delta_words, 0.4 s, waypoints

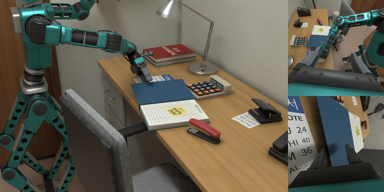R 9 730 1687, 45 61 -65, 11 -76 -64, 61. L -190 352 1882, 14 64 -76, -99 7 -12, 94. Camera 1522, -1 43 90, 100 2 0

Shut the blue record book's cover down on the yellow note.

R right 2 up 42 near 22 tipaway 9 cw 4 tipright 6 L right 0
